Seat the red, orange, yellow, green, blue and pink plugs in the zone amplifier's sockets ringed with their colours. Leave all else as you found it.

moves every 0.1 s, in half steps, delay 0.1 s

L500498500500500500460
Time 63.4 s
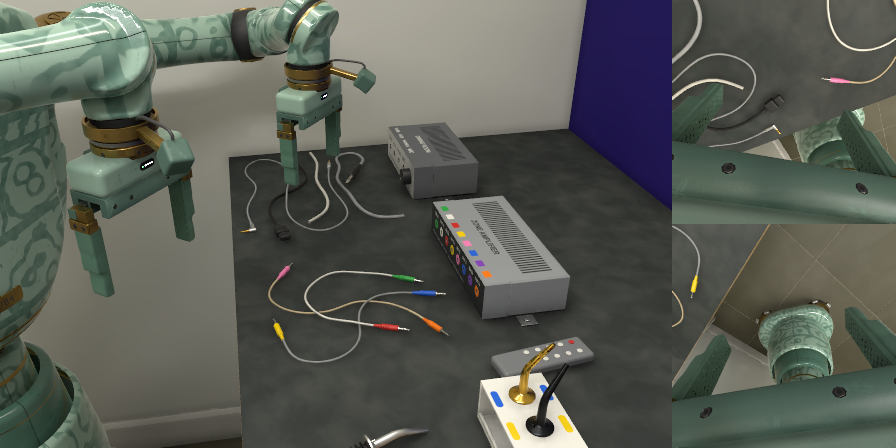C529 R447594403500600499451499413110e392538357 L488607493501600500451500413110e458571557

R501506496 L504502495500500500460
R505518491 L516510487500498500460
R514536480 L533522473500496500460
R522554471 L553534458500494500473
R525568464 L566542446500492500500
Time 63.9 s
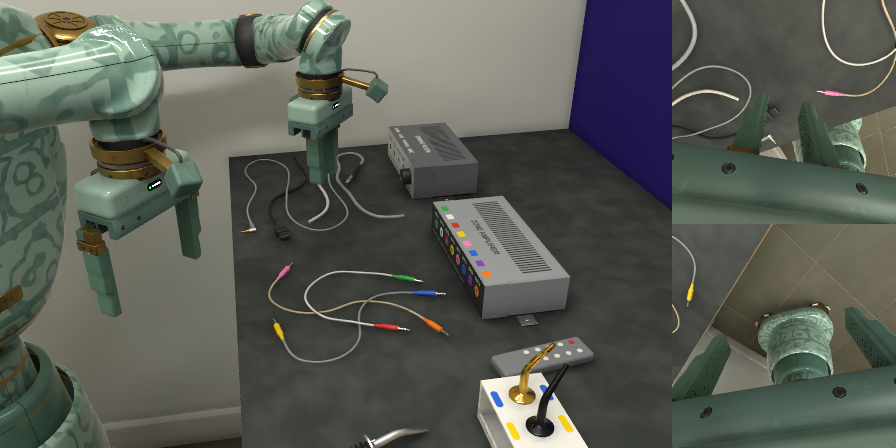C529 R450600400500600499451499413110e393540357 L494610488500600500453500412022e461573553

R528572461 L573548441501492498500
R525568461 L573548441500492497500
R521560468 L574546442500492497500
R515544476 L568542447500492497500
R509524486 L554536457500492497500
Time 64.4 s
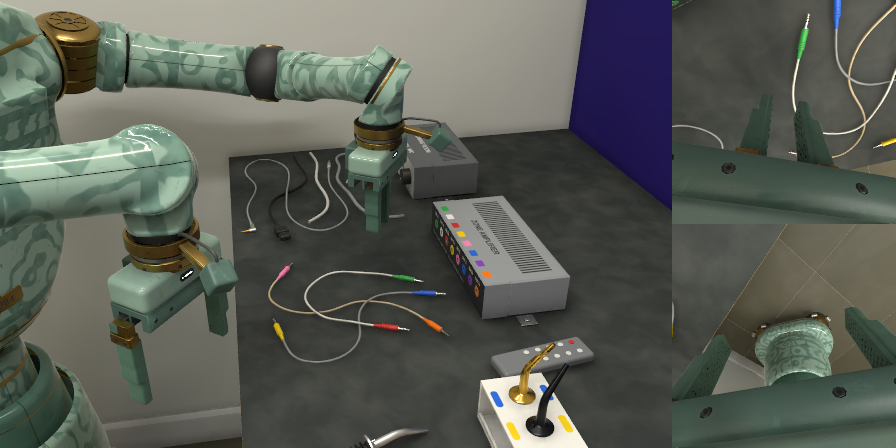C529 R456617391499600500451499413110e395552355 L512622474499600500459500409022e469581531

R502510494 L538524470
L523512482500498497500
L511506491
hold
hold
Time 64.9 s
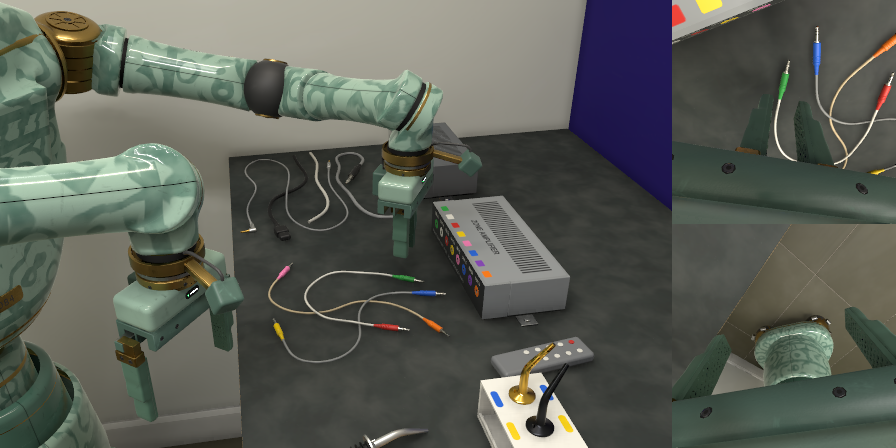C529 R457621389499600500451499413110e395554355 L521628466500600500463500407022e471583517

hold
hold
hold
R499496502 L500496500
hold
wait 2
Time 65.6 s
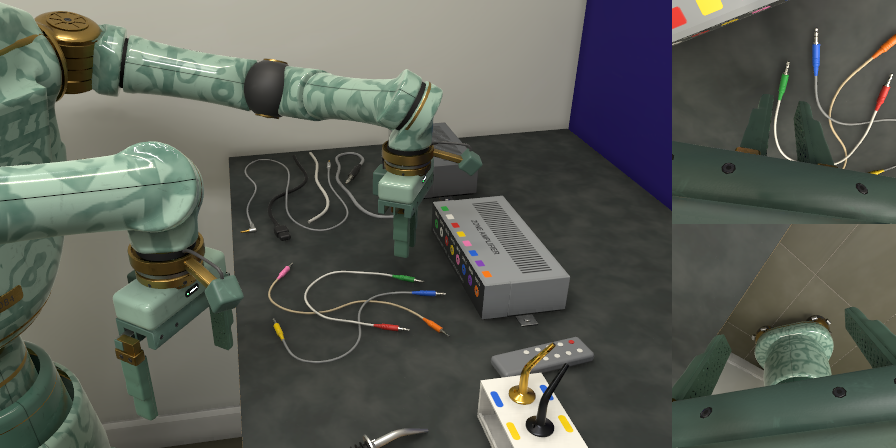C529 R457621389499600500451499413110e395553355 L521628466500600500463500407022e471583517

L497498500e500508500
Le502510501
R499496502 L499498502
Re501508493 Le506510505
Re502512491 L499496502e510516506
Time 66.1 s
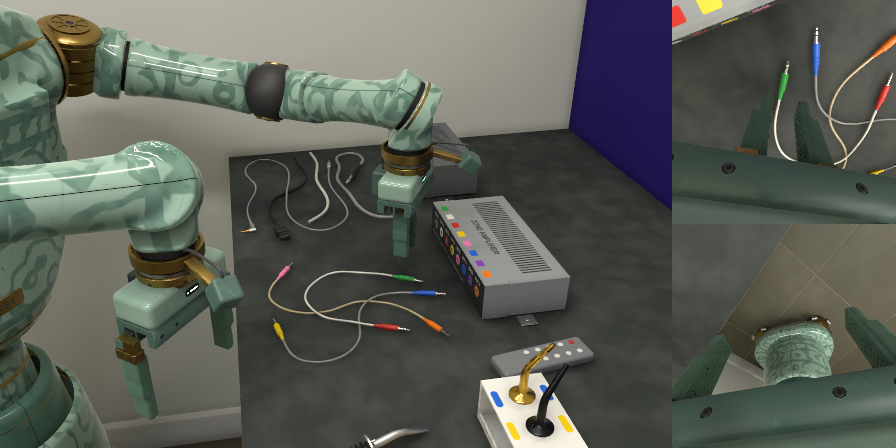C529 R457620389500600500451499413110e395554355 L521628466500600500463500407022e471584518

Re503514490 L500498500e512516507
Re503512490 Le514514509
R497496500e505514488 Le515518507
Re505516488 Le516518508
Re505518488 L500496500e516518508
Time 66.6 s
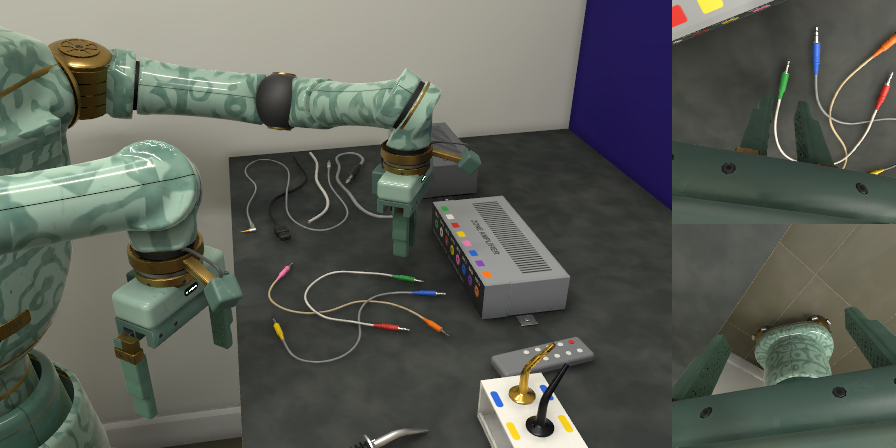C529 R457620389500600500451499413110e396558352 L521628467500600500463500407022e475589520

Re506518490 Le518518507
Re506518490 Le516516506
R497498503e506520490 Le516516506
Re505518491 Le516516506
Re506518492 L500500500e515514504
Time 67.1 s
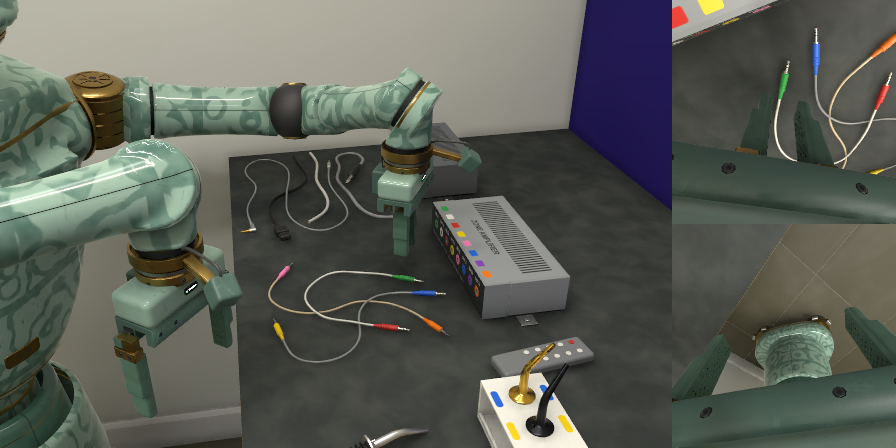C529 R457620389500600500451500413110e398563349 L521628466501600500463500407022e479594522

Re505516494 Le513512503
Re505514494 Le510510503
R497500500e504514495 L497500500e509510502
R497502500e504512495 Le507508501
R499502502e504508498
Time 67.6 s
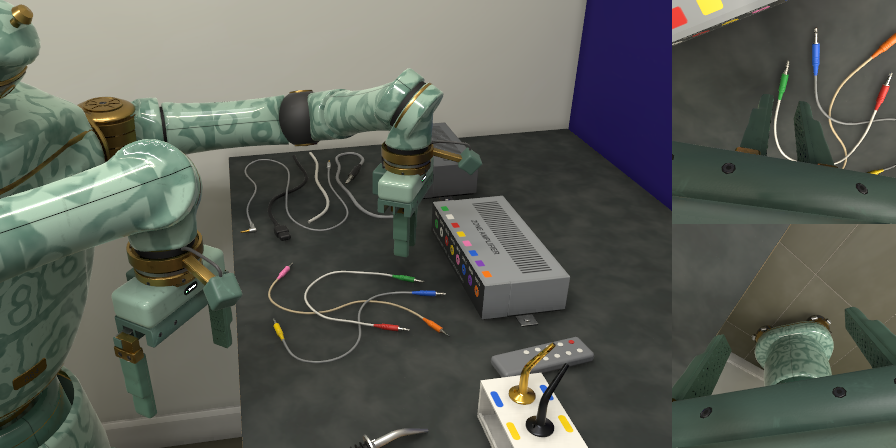C529 R457620389500600499451499413110e399567347 L521628466500600500462500407022e483598523

Re503504500 L500502500
hold
hold
L497498500
hold
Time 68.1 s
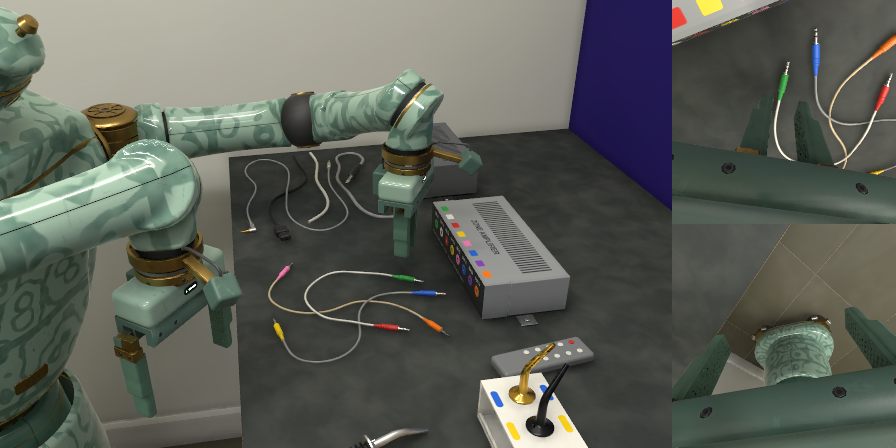C529 R457621389500600499451499413110e400568347 L521628466500600500463500407022e484598523

L499500502
L499502502
L500516500500498500500
L502532501e498510506
L503544503e497514510
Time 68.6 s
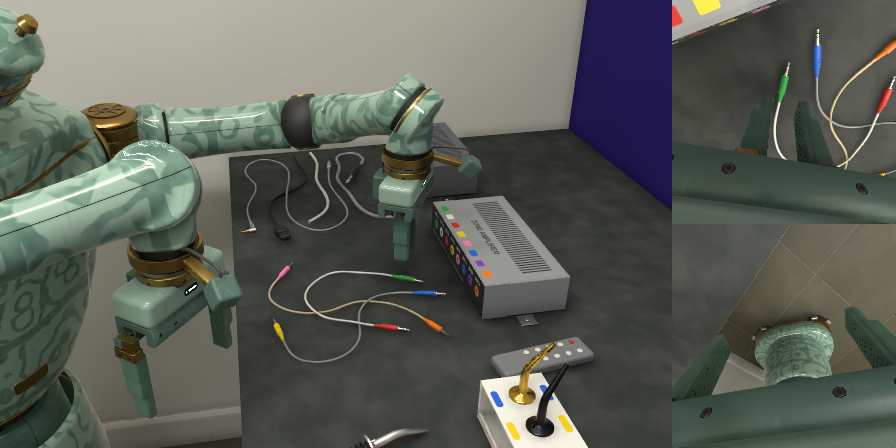C529 R457621389500600499451499413110e400568347 L521630466500600500463500407022e483599523

L502546501500498500500e498526506
L500540500
L500530500
L499518502
L500512500
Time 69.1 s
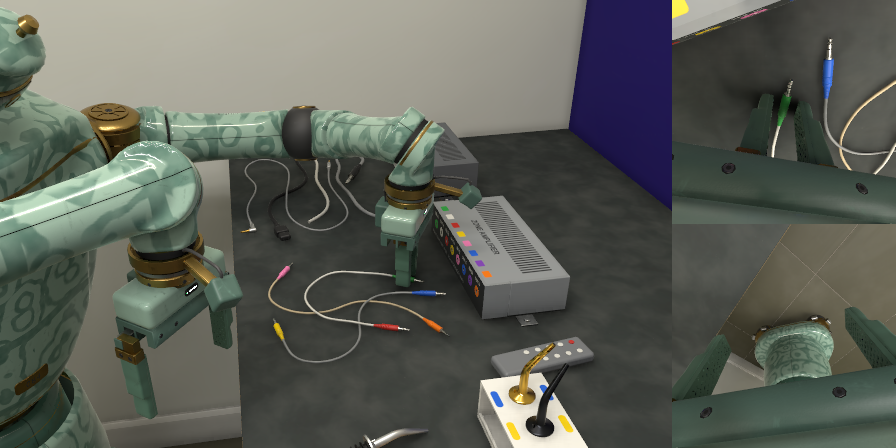C529 R457621389500600499451499413110e400569347 L522641467500600501464500407022e483605524

hold
L500506500
hold
L500506500500500500500
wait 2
L500504500
L500502500500500500478
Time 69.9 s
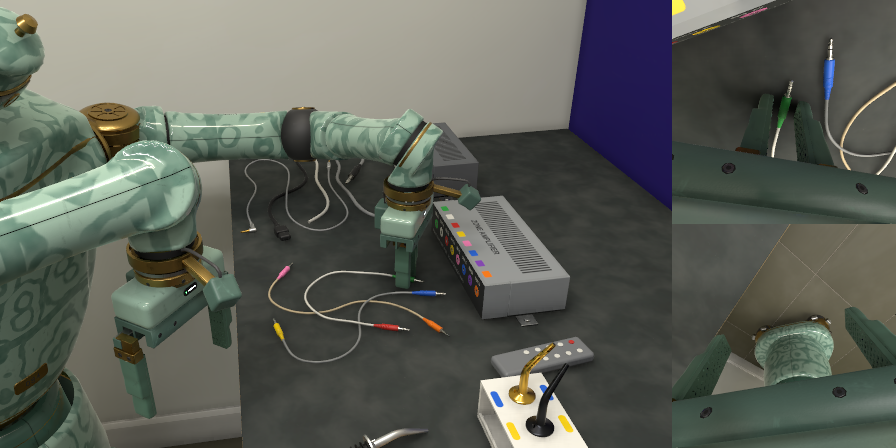C529 R457621389500600499451499413110e400569347 L522641467500600500464500407022e483606525

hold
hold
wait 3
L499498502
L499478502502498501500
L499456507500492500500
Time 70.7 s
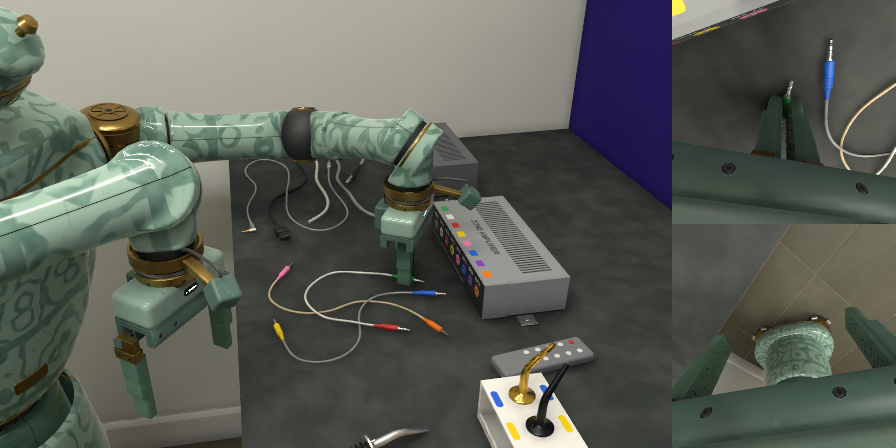C529 R457621389500600499451499413110e400569347 L522641467500600500464500407006e483605525

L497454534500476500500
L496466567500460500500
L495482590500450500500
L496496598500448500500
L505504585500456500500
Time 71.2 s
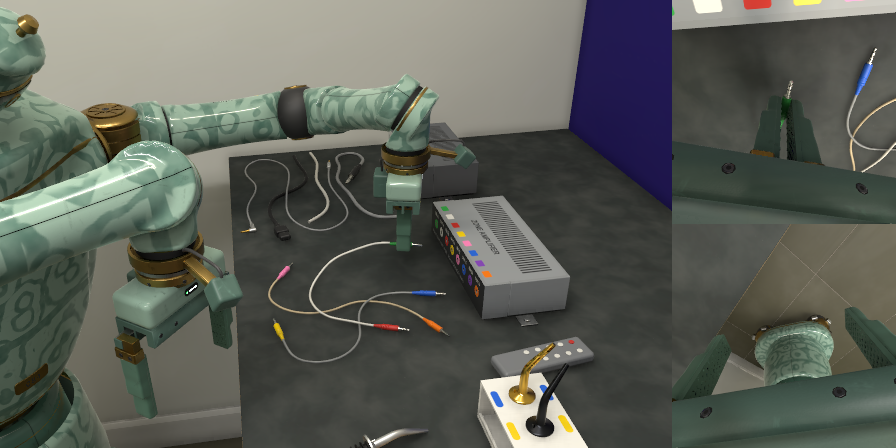C529 R457621389500600499451499413110e400569347 L522633480501600500491500400007e479598535

L515508563502468501500
L523510535502484501500
L526506516
L516502503
hold
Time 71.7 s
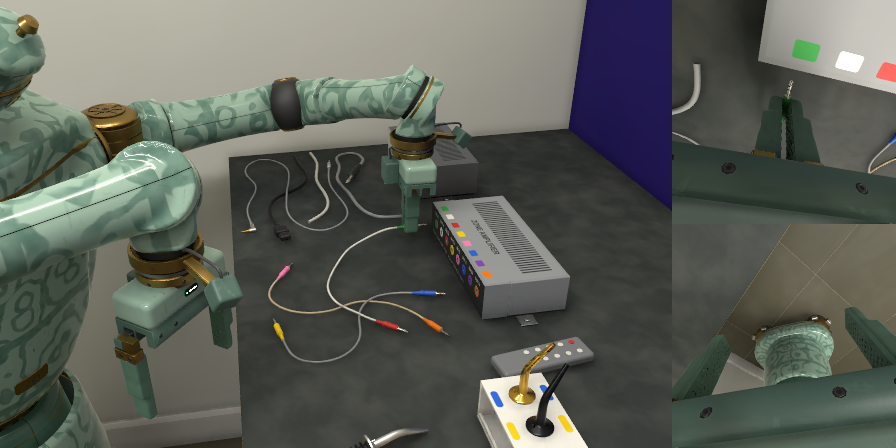C529 R457621389500600499451499413110e400569347 L526635494500600500516500401006e476598542

L500498500
L499498502
L499498502
L506498502500498500500
L515498504
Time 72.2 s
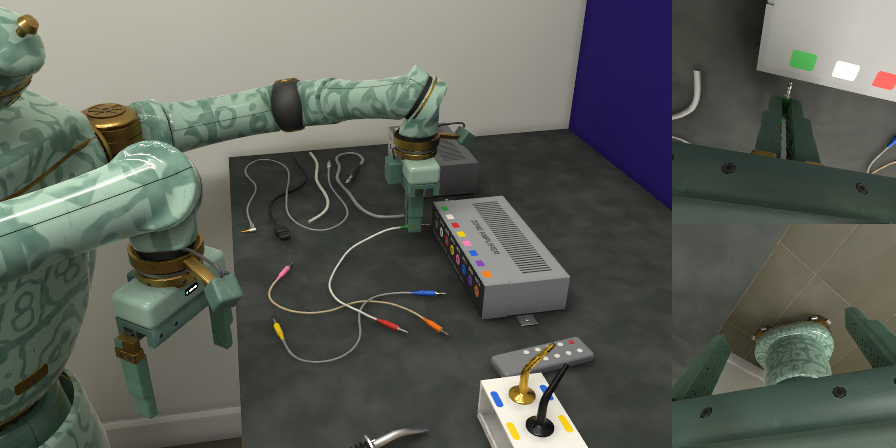C529 R457621389500600499451499413110e400569347 L527635494500600500516500401006e476598542

L516498503
L512498502
L510498503
L513498503
L519498505
